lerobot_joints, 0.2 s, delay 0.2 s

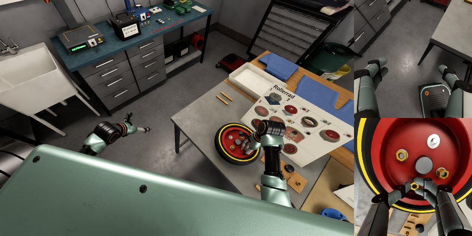R joints 3 12 100 12 -102 13, 430 -299 91, 0 0 -100, 98 -19 0, 5, tips 0 -12 145, 12 10 146, -12 10 146. L joints -31 35 127 22 -53 103, 402 300 151, 60 -11 -79, -18 -98 0, 107, tips 0 63 145, 12 -61 147, -12 -62 147. Torso joints 931. Base. Camera 118 16 797, 50 12 -86, 23 -97 0
{"right_j1.pos": 2.6, "right_j2.pos": 11.9, "right_j3.pos": 99.6, "right_j4.pos": 12.1, "right_j5.pos": -102.0, "right_j6.pos": 13.0, "right_grip.pos": 4, "right_thumb_x.pos": 0.0, "right_thumb_y.pos": -11.8, "right_thumb_z.pos": 144.8, "right_index_x.pos": 11.5, "right_index_y.pos": 10.2, "right_index_z.pos": 145.7, "right_middle_x.pos": -11.5, "right_middle_y.pos": 10.4, "right_middle_z.pos": 146.0, "left_j1.pos": -31.4, "left_j2.pos": 34.7, "left_j3.pos": 127.1, "left_j4.pos": 21.5, "left_j5.pos": -53.1, "left_j6.pos": 102.5, "left_grip.pos": 85, "left_thumb_x.pos": 0.0, "left_thumb_y.pos": 62.8, "left_thumb_z.pos": 145.5, "left_index_x.pos": 11.5, "left_index_y.pos": -61.3, "left_index_z.pos": 146.9, "left_middle_x.pos": -11.5, "left_middle_y.pos": -61.6, "left_middle_z.pos": 146.7, "t1.pos": 931.0, "forward.pos": 0.0, "left.pos": 0.0, "turn_left.pos": 0.0}

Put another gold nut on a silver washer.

{"right_j1.pos": 3.0, "right_j2.pos": 11.5, "right_j3.pos": 99.1, "right_j4.pos": 11.7, "right_j5.pos": -102.0, "right_j6.pos": 66.9, "right_grip.pos": 0, "right_thumb_x.pos": 0.0, "right_thumb_y.pos": -0.2, "right_thumb_z.pos": 139.5, "right_index_x.pos": 11.5, "right_index_y.pos": 1.4, "right_index_z.pos": 142.1, "right_middle_x.pos": -11.5, "right_middle_y.pos": 2.4, "right_middle_z.pos": 142.9, "left_j1.pos": -31.4, "left_j2.pos": 34.7, "left_j3.pos": 127.1, "left_j4.pos": 21.5, "left_j5.pos": -53.1, "left_j6.pos": 102.5, "left_grip.pos": 85, "left_thumb_x.pos": 0.0, "left_thumb_y.pos": 62.9, "left_thumb_z.pos": 145.4, "left_index_x.pos": 11.5, "left_index_y.pos": -61.3, "left_index_z.pos": 146.7, "left_middle_x.pos": -11.5, "left_middle_y.pos": -61.5, "left_middle_z.pos": 146.2, "t1.pos": 930.9, "forward.pos": 0.0, "left.pos": 0.0, "turn_left.pos": 0.0}
